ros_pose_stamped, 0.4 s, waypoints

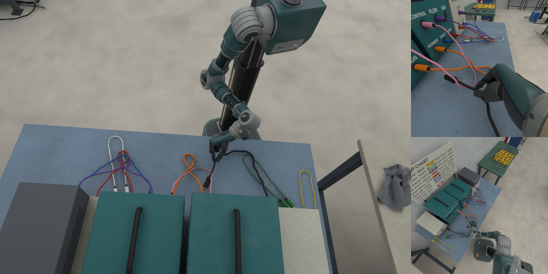R 376 -351 65, 50 -26 -82, -46 -89 0, 0, tips 14 38 125, 16 54 126, 6 45 63, -10 43 56, -22 42 51. Base. Camera 788 -620 1108, -44 22 -87, 31 95 8
pose: {position: {x: 0.3762, y: -0.3506, z: 0.0652}, orientation: {x: 0.927, y: -0.228, z: 0.289, w: 0.069}}
gripper: {position: 0.0000}
thumb: {thumb_x: 0.0138, thumb_y: 0.0377, thumb_z: 0.1255}
index: {index_x: 0.0162, index_y: 0.0540, index_z: 0.1263}
middle: {middle_x: 0.0065, middle_y: 0.0450, middle_z: 0.0628}
ring: {ring_x: -0.0100, ring_y: 0.0430, ring_z: 0.0559}
little: {little_x: -0.0219, little_y: 0.0416, little_z: 0.0508}
base: {forward: 0.0000, left: 0.0000, turn_left: 0.000}

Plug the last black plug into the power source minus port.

pose: {position: {x: 0.3858, y: -0.3571, z: 0.1205}, orientation: {x: 0.932, y: -0.197, z: 0.297, w: 0.062}}
thumb: {thumb_x: 0.0178, thumb_y: 0.0640, thumb_z: 0.1149}
index: {index_x: 0.0212, index_y: 0.0283, index_z: 0.1148}
middle: {middle_x: 0.0065, middle_y: 0.0451, middle_z: 0.0628}
ring: {ring_x: -0.0102, ring_y: 0.0433, ring_z: 0.0558}
little: {little_x: -0.0215, little_y: 0.0416, little_z: 0.0507}
base: {forward: 0.0002, left: -0.0001, turn_left: 0.000}
